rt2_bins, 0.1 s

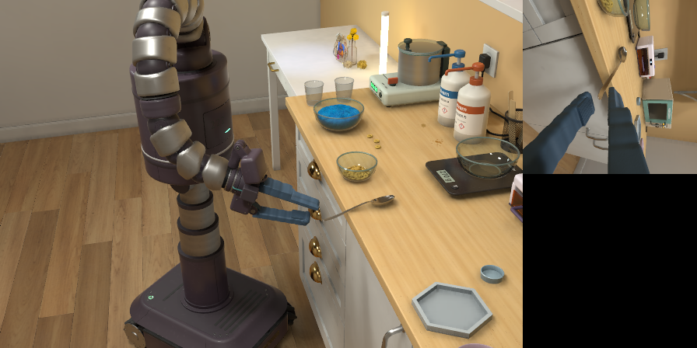R 608 -241 26, 82 45 -36, 32 16 93, 28. Camera 1255 -1300 831, -52 69 -50, 82 57 -5

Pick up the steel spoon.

0 129 129 124 135 113 127 193
